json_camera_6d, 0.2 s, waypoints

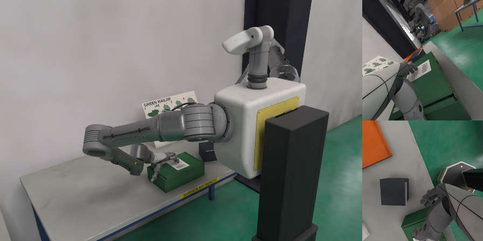R 183 102 1671, -81 31 50, 45 88 18, 64, tips 12 11 134, 25 91 136, 7 90 135, -12 91 132. L -78 272 1601, 17 84 52, -66 49 -57, 104, tips 6 39 115, 25 -141 113, 6 -141 113, -12 -144 108. Base. Camera 1726, -3 -92 -39
{"right": {"position": [0.183, 0.102, 1.671], "rotation": [0.384, -0.366, 0.848, 0.447, 0.877, 0.177], "gripper": 0.064, "thumb": [0.012, 0.011, 0.134], "index": [0.025, 0.091, 0.136], "middle": [0.007, 0.090, 0.135], "ring": [-0.012, 0.091, 0.132]}, "left": {"position": [-0.078, 0.272, 1.601], "rotation": [0.733, 0.240, -0.637, -0.658, 0.488, -0.574], "gripper": 0.104, "thumb": [0.006, 0.039, 0.115], "index": [0.025, -0.141, 0.113], "middle": [0.006, -0.141, 0.113], "ring": [-0.012, -0.144, 0.108]}, "base": [0.000, 0.000, 0.000]}

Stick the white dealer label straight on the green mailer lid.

{"right": {"position": [0.183, 0.102, 1.670], "rotation": [0.384, -0.367, 0.847, 0.447, 0.877, 0.177], "gripper": 0.064, "thumb": [0.012, 0.011, 0.134], "index": [0.025, 0.091, 0.136], "middle": [0.007, 0.091, 0.135], "ring": [-0.012, 0.091, 0.132]}, "left": {"position": [-0.067, 0.277, 1.584], "rotation": [0.732, 0.240, -0.638, -0.659, 0.486, -0.574], "gripper": 0.104, "thumb": [0.006, 0.039, 0.115], "index": [0.025, -0.142, 0.112], "middle": [0.006, -0.142, 0.112], "ring": [-0.012, -0.144, 0.108]}, "base": [0.000, 0.000, 0.000]}
